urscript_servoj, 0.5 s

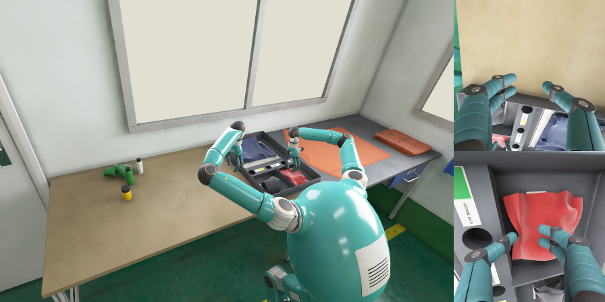R joints 118 73 -72 107 111 -98 -117, 463 -197 843, -21 0 -98, -98 1 21, 34, tips 0 -29 145, 12 22 147, -12 22 147. L joints 128 74 -66 100 -72 106 70, 507 209 950, 0 0 -100, 98 18 0, 42, tips 0 30 146, 12 -29 147, -12 -29 147. Torso joints 300. Base. Camera -348 790 1727, 71 -44 -55, -48 -87 8
servoj([2.0654, 1.2793, -1.2556, 1.8641, 1.9371, -1.7157, -2.0476]) # right
rq_move(187) # right
set_thumb([0.000, -0.029, 0.145]) # right
set_index([0.012, 0.022, 0.147]) # right
set_middle([-0.012, 0.022, 0.147]) # right
servoj([2.2408, 1.2917, -1.1565, 1.7478, -1.2517, 1.8489, 1.2136]) # left
rq_move(169) # left
set_thumb([0.000, 0.030, 0.146]) # left
set_index([0.012, -0.029, 0.147]) # left
set_middle([-0.012, -0.029, 0.147]) # left
set_torso([0.300])
set_base([0.000, 0.000, 0.0000])

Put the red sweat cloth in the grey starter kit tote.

servoj([2.1269, 1.3128, -1.2471, 1.8960, 1.9438, -1.7169, -2.0244]) # right
rq_move(181) # right
set_thumb([0.000, -0.031, 0.146]) # right
set_index([0.012, 0.023, 0.147]) # right
set_middle([-0.012, 0.023, 0.147]) # right
servoj([2.2425, 1.2917, -1.1560, 1.7476, -1.2511, 1.8501, 1.2141]) # left
rq_move(168) # left
set_thumb([0.000, 0.031, 0.146]) # left
